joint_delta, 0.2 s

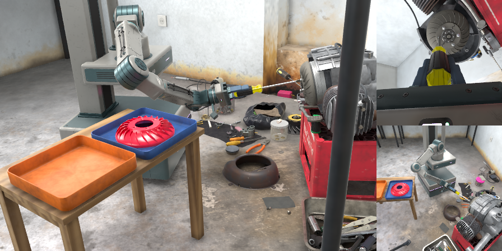R joints 73 105 42 119 -69 -68 76, 559 -55 395, 97 13 19, 6 63 -77, 31. Torso joints 123. Base. Camera 746 -1588 952, -25 87 -42, 97 25 -6

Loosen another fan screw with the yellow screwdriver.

R493503508499509498490490 B500500500
